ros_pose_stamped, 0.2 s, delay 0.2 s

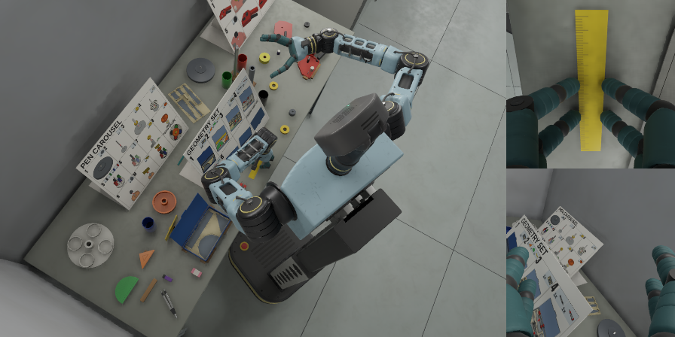R 520 -199 393, 35 93 -8, 86 -29 41, 112, tips 19 -66 131, 19 66 131, -19 66 131, -19 -66 131. L 326 -49 15, 0 0 -100, 90 44 -1, 19, tips 19 18 131, 19 -18 131, -19 -18 131, -19 18 131. Base. Camera -39 460 1560, 21 -28 -93, -62 -78 9
right_pose: {position: {x: 0.5203, y: -0.1992, z: 0.3931}, orientation: {x: -0.502, y: -0.536, z: -0.626, w: 0.260}}
right_gripper: {position: 0.1117}
right_thumb: {thumb_x: 0.0186, thumb_y: -0.0658, thumb_z: 0.1312}
right_index: {index_x: 0.0186, index_y: 0.0657, index_z: 0.1312}
right_middle: {middle_x: -0.0186, middle_y: 0.0657, middle_z: 0.1312}
right_ring: {ring_x: -0.0186, ring_y: -0.0657, ring_z: 0.1312}
left_pose: {position: {x: 0.3261, y: -0.0490, z: 0.0152}, orientation: {x: -0.527, y: -0.850, z: 0.002, w: 0.001}}
left_gripper: {position: 0.0194}
left_thumb: {thumb_x: 0.0186, thumb_y: 0.0178, thumb_z: 0.1308}
left_index: {index_x: 0.0186, index_y: -0.0178, index_z: 0.1310}
left_middle: {middle_x: -0.0186, middle_y: -0.0177, middle_z: 0.1310}
left_ring: {ring_x: -0.0186, ring_y: 0.0179, ring_z: 0.1310}
base: {forward: 0.0000, left: 0.0000, turn_left: 0.000}

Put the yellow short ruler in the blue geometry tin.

right_pose: {position: {x: 0.5205, y: -0.1992, z: 0.3930}, orientation: {x: -0.503, y: -0.536, z: -0.626, w: 0.261}}
left_pose: {position: {x: 0.3260, y: -0.0491, z: 0.0153}, orientation: {x: -0.527, y: -0.850, z: 0.003, w: 0.001}}
left_gripper: {position: 0.0064}
left_thumb: {thumb_x: 0.0186, thumb_y: 0.0115, thumb_z: 0.1308}
left_index: {index_x: 0.0186, index_y: -0.0103, index_z: 0.1311}
left_middle: {middle_x: -0.0186, middle_y: -0.0102, middle_z: 0.1311}
left_ring: {ring_x: -0.0186, ring_y: 0.0105, ring_z: 0.1311}
base: {forward: 0.0000, left: -0.0001, turn_left: 0.000}
